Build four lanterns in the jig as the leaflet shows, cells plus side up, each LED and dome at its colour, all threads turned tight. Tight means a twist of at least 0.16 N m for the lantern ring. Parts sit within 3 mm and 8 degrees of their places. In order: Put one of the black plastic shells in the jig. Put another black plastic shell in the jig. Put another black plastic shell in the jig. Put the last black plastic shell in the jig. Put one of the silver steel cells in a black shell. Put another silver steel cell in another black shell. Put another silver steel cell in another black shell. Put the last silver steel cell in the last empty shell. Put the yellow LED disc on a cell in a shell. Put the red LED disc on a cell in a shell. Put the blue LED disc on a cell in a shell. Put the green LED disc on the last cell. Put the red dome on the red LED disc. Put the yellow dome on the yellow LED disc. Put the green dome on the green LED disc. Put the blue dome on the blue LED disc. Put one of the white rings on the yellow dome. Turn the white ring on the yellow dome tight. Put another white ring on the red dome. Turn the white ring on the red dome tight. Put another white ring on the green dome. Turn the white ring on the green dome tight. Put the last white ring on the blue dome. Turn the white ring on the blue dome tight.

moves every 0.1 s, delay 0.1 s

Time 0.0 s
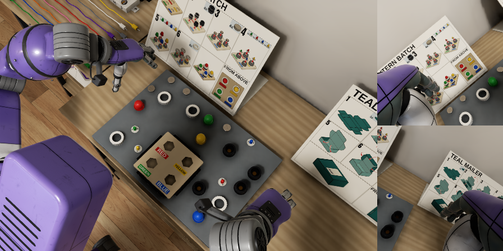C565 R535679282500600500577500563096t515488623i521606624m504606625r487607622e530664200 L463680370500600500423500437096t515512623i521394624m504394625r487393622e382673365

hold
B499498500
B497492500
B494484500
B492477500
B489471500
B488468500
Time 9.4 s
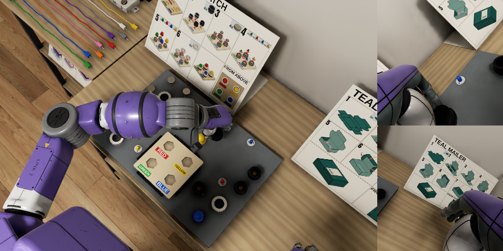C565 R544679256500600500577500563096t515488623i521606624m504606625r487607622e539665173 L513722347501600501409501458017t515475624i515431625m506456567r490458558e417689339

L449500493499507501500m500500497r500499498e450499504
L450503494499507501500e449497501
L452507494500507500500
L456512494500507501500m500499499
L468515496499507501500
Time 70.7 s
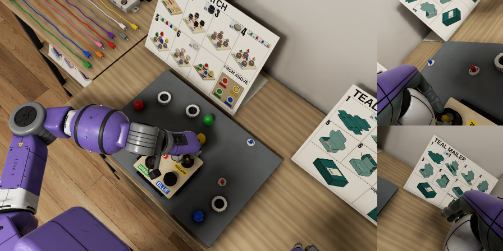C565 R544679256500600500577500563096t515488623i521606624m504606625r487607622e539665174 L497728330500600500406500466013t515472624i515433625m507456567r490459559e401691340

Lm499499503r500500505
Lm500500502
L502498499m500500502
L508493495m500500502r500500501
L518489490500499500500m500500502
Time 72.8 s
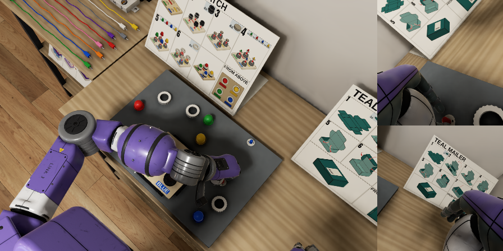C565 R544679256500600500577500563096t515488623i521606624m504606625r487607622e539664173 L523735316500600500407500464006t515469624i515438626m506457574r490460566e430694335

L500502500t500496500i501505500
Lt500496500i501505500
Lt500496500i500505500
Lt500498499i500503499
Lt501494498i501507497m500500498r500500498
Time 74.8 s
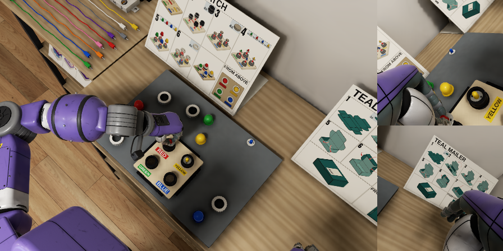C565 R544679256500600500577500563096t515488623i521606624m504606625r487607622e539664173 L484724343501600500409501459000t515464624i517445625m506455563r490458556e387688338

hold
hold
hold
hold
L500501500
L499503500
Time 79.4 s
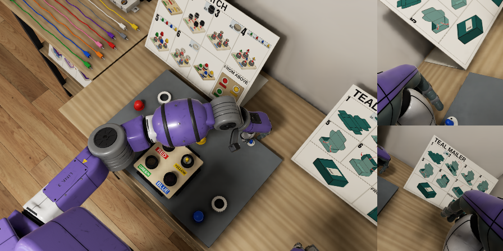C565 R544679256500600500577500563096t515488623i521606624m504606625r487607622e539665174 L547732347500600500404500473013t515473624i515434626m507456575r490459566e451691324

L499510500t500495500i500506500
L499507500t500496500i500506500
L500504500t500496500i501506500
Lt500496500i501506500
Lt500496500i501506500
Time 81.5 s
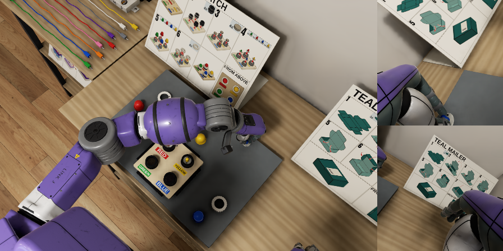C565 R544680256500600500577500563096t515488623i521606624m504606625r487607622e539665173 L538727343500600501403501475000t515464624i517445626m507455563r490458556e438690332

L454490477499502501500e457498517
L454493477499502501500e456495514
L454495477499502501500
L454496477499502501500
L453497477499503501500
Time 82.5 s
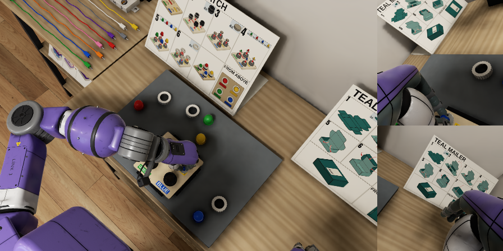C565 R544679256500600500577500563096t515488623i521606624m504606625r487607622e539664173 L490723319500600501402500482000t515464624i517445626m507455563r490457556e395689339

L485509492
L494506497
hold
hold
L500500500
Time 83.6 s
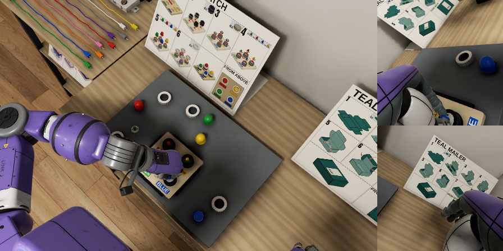C565 R544679256500600500577500563096t515488623i521606624m504606625r487607622e539664173 L485728317500600500401500483000t516464624i517445626m507455563r490457556e391690339

hold
hold
Lt501494499i500506498
Lt500499500i500501500
Lt500501500i500499500
Lt500501500i500498500
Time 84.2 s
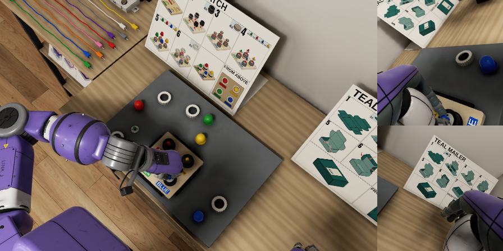C565 R544679256500600500577500563096t515488623i521606624m504606625r487607622e539664173 L485728317500600500401500483000t515465625i516444626m507455562r490457556e391690339

Lt500502500i500498500
Lt500502500i500497500
Lt500507499i499490499m500501503r500501503
Lt500511499i499485499m500501504r500502506
Lt500507500i499488499m500503506r500503507
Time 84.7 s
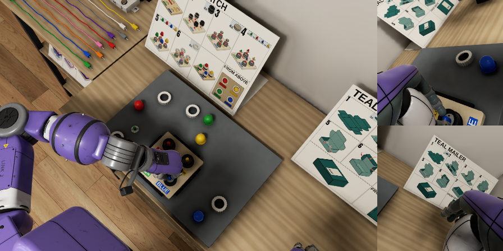C565 R544679256500600500577500563096t515488623i521606624m504606625r487607622e539664173 L485728317500600500401500483009t515471624i516438625m507456564r490457558e391690339

Lt500502500i499496500m500500507r500502506
L499498502i500502500m499500506
L495490507500499500500m499499505r500500502
L489485517t500499500i500502500m500500502
L480488529500498500500m500499501r500500501
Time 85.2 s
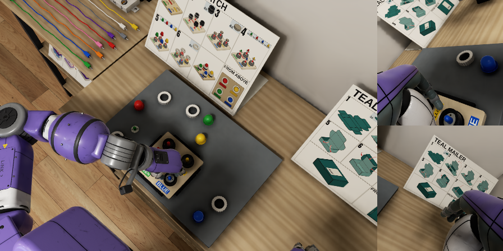C565 R544679256500600500577500563096t515488623i521606624m504606625r487607622e539664173 L483726319500600500402500483016t515475624i516432625m506457573r490460565e388689338

L472494539500497500500
L469497543500497500500
L468500544500498500500m500500501
L469502544500498500500
L469505544500497500500
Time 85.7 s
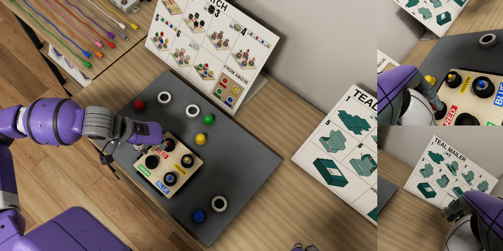C565 R544679256500600500577500563096t515488623i521606624m504606625r487607622e539664173 L469723339500600500402500479015t515474624i515432625m506456574r490460566e370687332

L470509544501497500500
L474513537501497500500
L482517525
L490516514500498500500
L496510506
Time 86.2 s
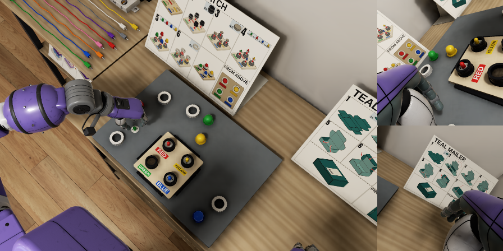C565 R544679256500600500577500563096t515488623i521606624m504606625r487607622e539664173 L456730358500600500403500474015t515474624i515432625m506457574r490460566e363686328

hold
L500500500
hold
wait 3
L501499500
hold
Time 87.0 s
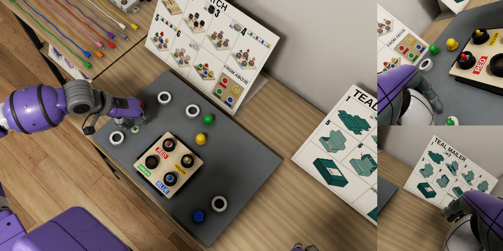C565 R544679256500600500577500563096t515488623i521606624m504606625r487607622e539664173 L456731358500600500404500473015t515474624i515432625m506457574r490460566e362686328

hold
hold
L500504500t500496500i500503500
L500508500i500504500
L500510500t500496500i500504500
L500510500t500496500i500504500
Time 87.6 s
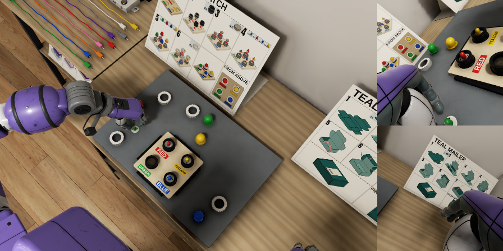C565 R544679256500600500577500563096t515488623i521606624m504606625r487607622e539664173 L456733358500600500404500473010t515470624i515435625m506457574r490460566e363686328

L500507500i500504500
L500504500t499497500i500504500
Lt499496500i500504500
L500501500i501504500
Lt500496500i500505500
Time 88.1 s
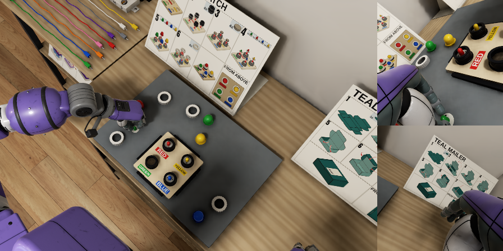C565 R544679256500600500577500563096t515488623i521606624m504606625r487607622e539664173 L456735358500600500404500473001t515465624i516441625m506456574r490460566e363686328

Lt500496500i500505500
Lt500499500i500501500
Lt501495498i501505498m500500499r500500499
L500499499t501492497i501508497m500500497r500500497
L501491496
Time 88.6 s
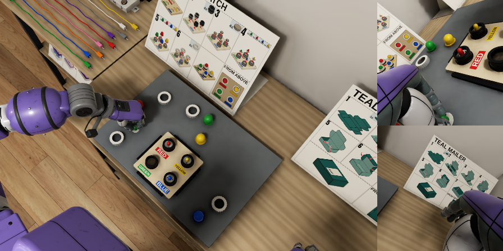C565 R544679256500600500577500563096t515488623i521606624m504606625r487607622e539664173 L456735358500600500404500473000t515464624i516444625m506456573r490460565e363686328

L504483492t501491497i502509497m500500497r500500497
L510479481500501500500t501492498m500500497r500500497
L516481470m500500497
L519485463m500500497r500499497
L521489460
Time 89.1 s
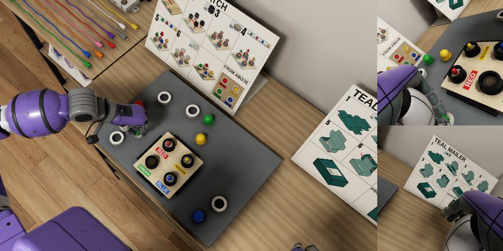C565 R544679256500600500577500563096t515488623i521606624m504606625r487607622e539664173 L462727347500600500403500474000t515463624i517444626m506456568r490459560e365686330

L521493460m500500497r500499497e516501509
L520497462500501500500e518499510
L515502470m500500497r500499498
L510505480499501500500
L504504491
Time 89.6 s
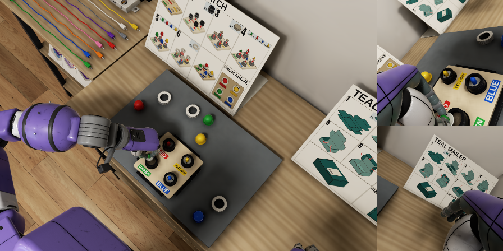C565 R544679255500600500577500563096t515488623i521606624m504606625r487607622e539665173 L470726330500600500403500475000t515463624i517444626m506456564r490458557e373687333

L501502497m500499498r500499499
hold
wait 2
L500501501
L500503501
L500505501
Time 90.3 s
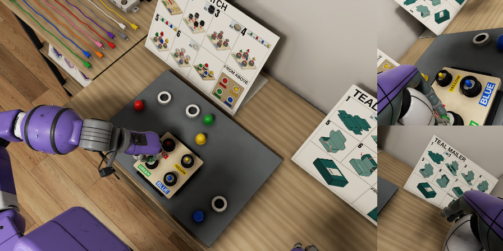C565 R544679256500600500577500563096t515488623i521606624m504606625r487607622e539665173 L471726330500600500403500475000t515463624i517444626m506455563r490457556e373687334

L500506500
L500504500
L500502500
hold
hold
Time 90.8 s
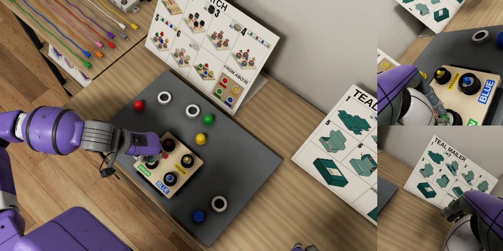C565 R544679256500600500577500563096t515488623i521606624m504606625r487607622e539665173 L471728330500600500403500475000t515463624i517444626m506455563r490457556e373688333

Li501508497
L500499500t501496499i500504499
Lt500501500i500499500
hold
Lt500502500i500499500
Lt500502500i500498500
Lt500503500i500497500
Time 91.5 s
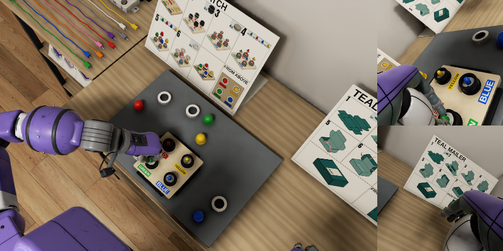C565 R544679256500600500577500563096t515488623i521606624m504606625r487607622e539665173 L471728330500600500403500475002t515465624i517442626m506455563r490457556e373688333

Lt500508500i499491500m500500502r500502504
L500498501t500513500i498486500m500501507r500503506
L498491506500498500500t501514500i499485500m500501505r500502508
L496484514501497500500t500510500m500501507
L492484529501496500500t500505500m500500506r500500504
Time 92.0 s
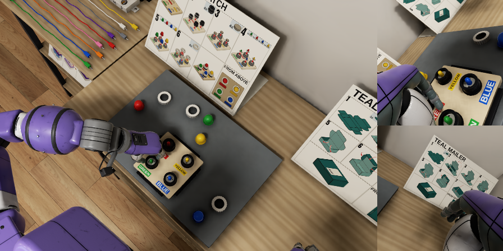C565 R544679256500600500577500563096t515488623i521606624m504606625r487607622e539665173 L470726331500600500403500474024t515480624i515426626m506456568r490460563e372687333

L489488542500495500500
L487493549500494500500
L487496552500494500500
L487500551500494500500
L486502552500494500500
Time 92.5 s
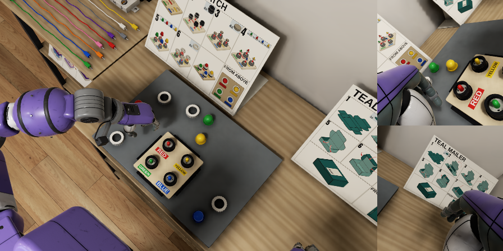C565 R544679256500600500577500563096t515488623i521606624m504606625r487607622e539665173 L464721354500600500406500465029t515483625i516423626m506456574r490460566e369686332

L486505550501494500500
L487508547501494500500
L491513536501494500500
L495514523501495500500
L498510510
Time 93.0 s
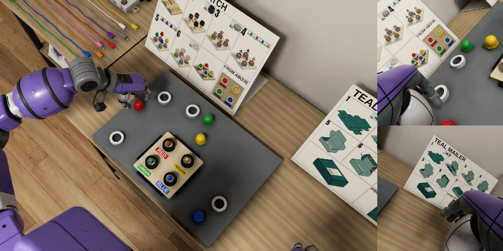C565 R544679256500600500577500563096t515488623i521606624m504606625r487607622e539665173 L458725377500600500411500455029t515483625i516423626m506456574r490460566e371688333

L499504503
hold
hold
L500505499t500495500i499503500
L500511499t500493500i499506500
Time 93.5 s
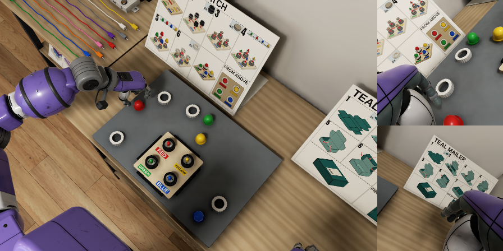C565 R544679256500600500577500563096t515488623i521606624m504606625r487607622e539665173 L458727378500600501411501454028t515483625i515423626m506456574r490460566e371688333

L500515500i500506500
L500515500t500495500i500507500
L500511500t500496500i500507500
L500506500t500496500i500507500
L500503500t500495500i500507500
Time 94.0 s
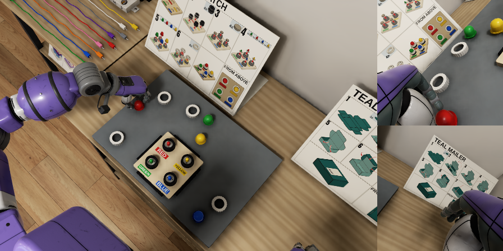C565 R544679256500600500577500563096t515488623i521606624m504606625r487607622e539665173 L458734378500600501411500454015t515474625i515433626m506456574r490460566e371689333

Lt500499499i500503499
Lt500495499i501507498m500500499r500500499
Lt501490497i502511496m500500497r500500497
Lt501487497i502512497
Lm500500497r500500497
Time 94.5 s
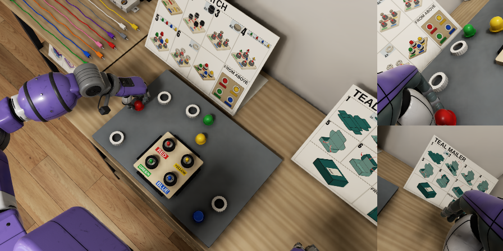C565 R544679256500600500577500563096t515488623i521606624m504606625r487607622e539665173 L458734378500600501411500454012t515473624i515437625m507456571r490460563e371689333

L502493497m500500497r500500497
L505482493499499500500m500500497
L513476483m500500497r500499497
L523477469500499500500e510494505
L530481459m500500497r500499497e514495506
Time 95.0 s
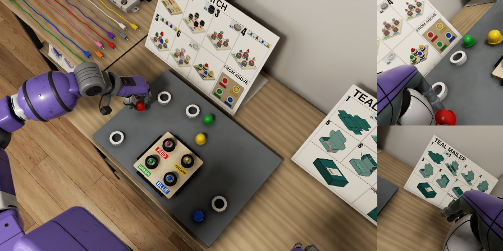C565 R544679256500600500577500563096t515488623i521606624m504606625r487607622e539664173 L463726371500600500412500453012t515473624i515436626m507456567r490459559e373688333

L533485455500499500500e517498507
L533491455m500500497r500499498e521501508
L533495454500499500500e527500509
L529500460
L523504469499499500500
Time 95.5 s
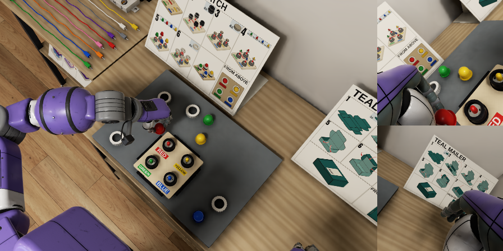C565 R544680256500600500577500563096t515488623i521606624m504606625r487607622e539665174 L480722348500600501413500452012t515473624i515436626m507456564r490458556e384687337

L513506482
L505504492
hold
L500500500
hold
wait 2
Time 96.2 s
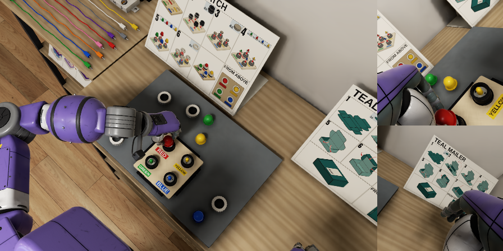C565 R544679256500600500577500563096t515488623i521606624m504606625r487607622e539665174 L483723343500600500413500451012t515473624i515436626m507456564r490458556e388688338

hold
L499500501
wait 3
L501501500
L501503500501500500500
L501504500
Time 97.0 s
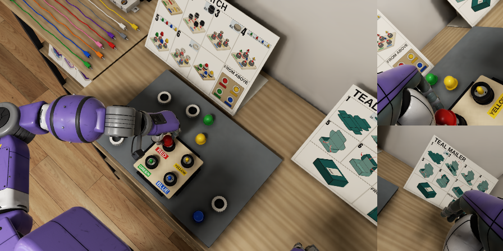C565 R544679256500600500577500563096t515488623i521606624m504606625r487607622e539665174 L483723343500600500413500451012t515473624i515436626m507456564r490458556e387688338

L500505500
L500506500
L500506500
L500506500
L500506500
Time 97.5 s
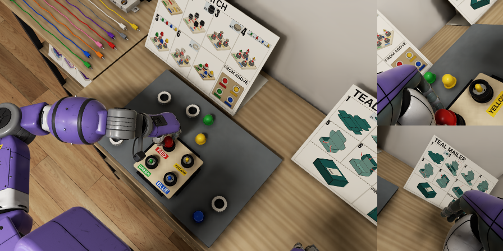C565 R544679256500600500577500563096t515488623i521606624m504606625r487607622e539665174 L483726344500600500413500451012t515473624i515436626m507456564r490458556e387689338

L500506500
L500500500500500500500t502488497m500499499r500499499
hold
hold
hold
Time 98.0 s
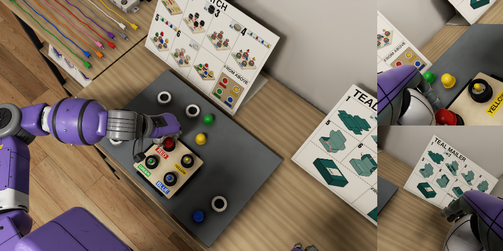C565 R544679256500600500577500563096t515488623i521606624m504606625r487607622e539665174 L483727344500600501413501451013t516473624i515436626m507455563r490457555e387690338

hold
hold
hold
L500499500
L500498500
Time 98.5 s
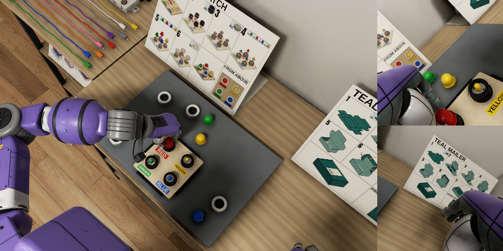C565 R544679256500600500577500563096t515488623i521606624m504606625r487607622e539665174 L483727343500600501413501451013t516473624i515436626m507455563r490457555e387689338

L501499501
L501503501
L500506500
hold
L500502500
